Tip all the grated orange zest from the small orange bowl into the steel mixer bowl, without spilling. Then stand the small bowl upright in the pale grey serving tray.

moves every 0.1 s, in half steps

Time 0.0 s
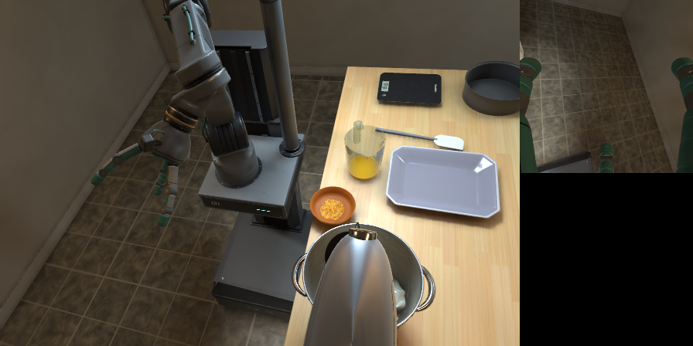C549 R420636361441558444432503574142t500418647i571541647m429541647e438607472

R498500500t500501500i499500500m501500500
R504502504502498498500t500512500i490494500m510494500
R511508511503496494500
R529518525507490489500t500510499i491495499m509495499
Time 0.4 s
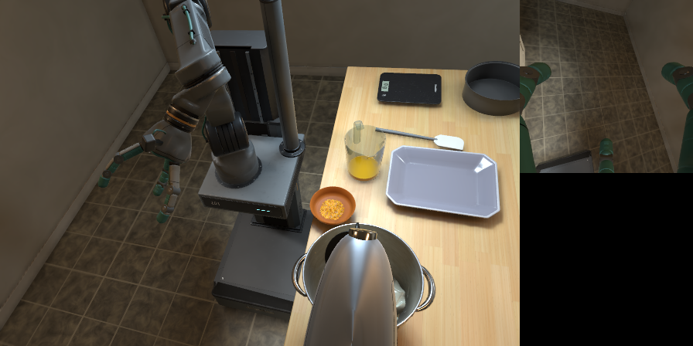C549 R421637362442559443432503573126t500429647i561535647m439535647e438607473

R550528542512484481500t500507499i491495499m509495499
R570540558517478474500t500506500i490495500m510495500
R585548572520472468500t500505500i490494500m510494500
R592554578522470464500t500506500i489494500m511494500
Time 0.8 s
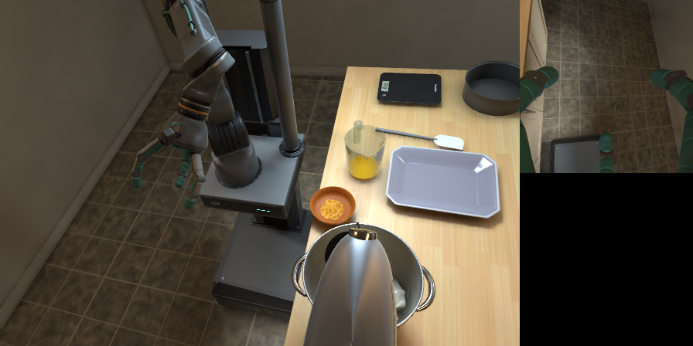C549 R432644371457570443424507565104t500437647i550529647m450529647e436607480

R598554581522468462500t500507500i490494500m510494500
R600556581524468462500t500508500i490494500m510494500
R602556581524466462500t500509500i490494500m510494500
R602556581524466462500t500509500i490494500m510494500
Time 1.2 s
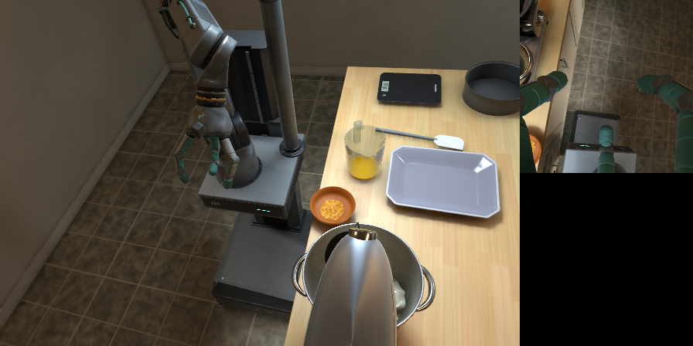C549 R448653383482583447416515552078t500447646i538522647m462522647e431609488

R602556581524466462500t500509500i490494500m510494500
R602556581524466462500t500511500i490494500m510494500
R602558583524468460500t500512500i490494500m511494500
R602558583524468460500t500512500i496497500m505497500
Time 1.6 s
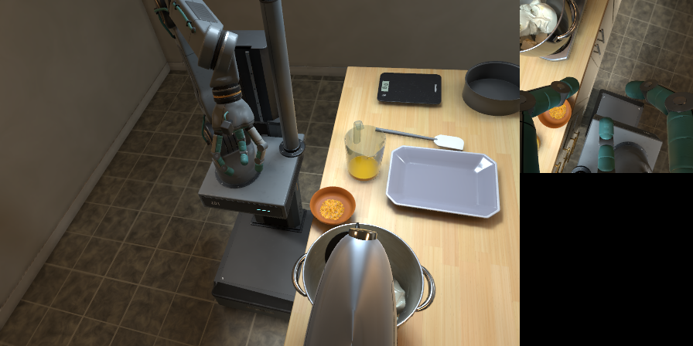C549 R465662397507590456412526540051t500461647i526515647m474515647e427611494

R602558581526468461500t500512500i495497500m505497500
R602558581526466463500t500512500
R602558581526466463500t500507498i488493496m512493496
R598554579524468462500t500504500i499499500m501499500
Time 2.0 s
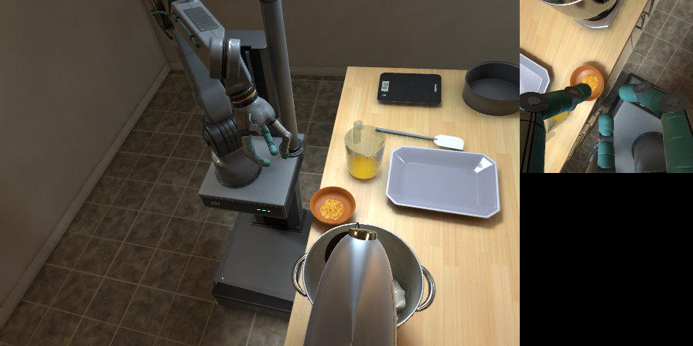C549 R480670408528591470412537530035t500473646i521512646m479512646e423612495

R593550574522470464500t500509497i489494495m511494495
R576542563519476470500t500517493i482490490m518490490
R557532546515482477500t500499501i504503502m496503502
R537520530510488485500
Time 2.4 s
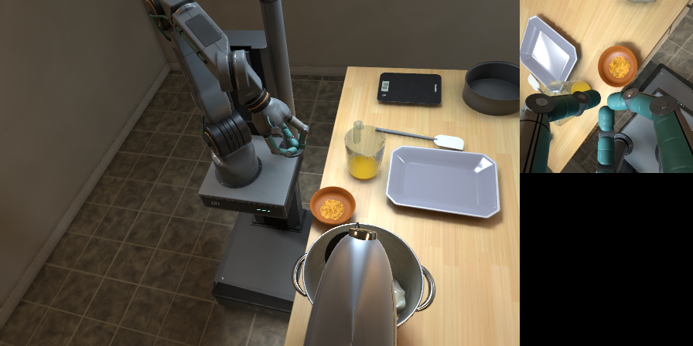C549 R494678420547587485415549522016t500481644i513507643m488507643e422612494

R520510516i514508506m486508506
hold
hold
Rt500499500
hold
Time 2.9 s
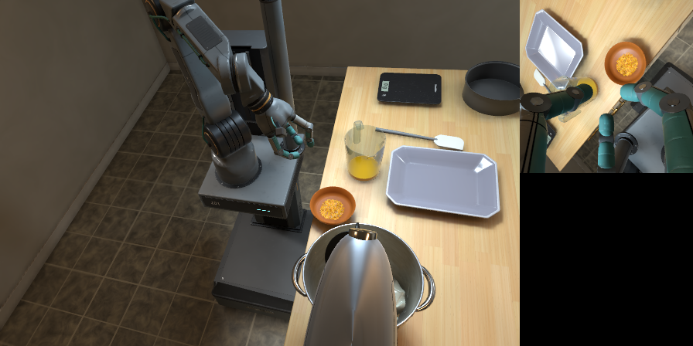C549 R496679421549586488416551521035t500475647i522513646m478513646e421612493

hold
hold
hold
R498498498
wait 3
R498502498
R498510498e502512500
R498524498e502524502
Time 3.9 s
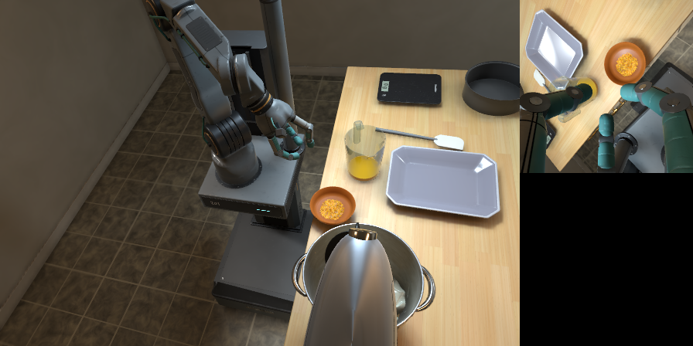C549 R496680421549586488416551521036t500474646i523513646m478513646e422612493

R498538500e500542502
R498552500e500552502
R498564500e502556500
R498566500e502556498
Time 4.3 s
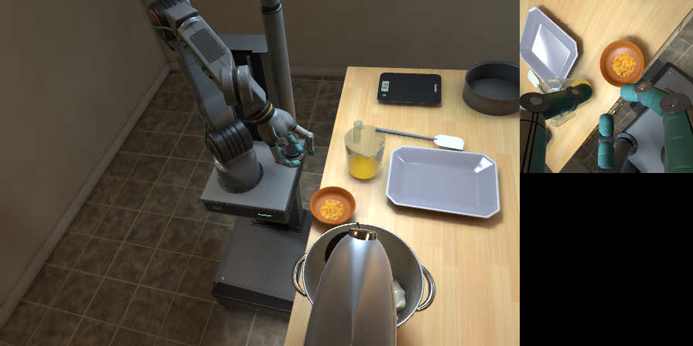C549 R496688421549586488416551521036t500474646i523513646m478513647e422619493

R500562498e502556498
R500558500e500558500
R498558500e500558500
R498558500e500558500
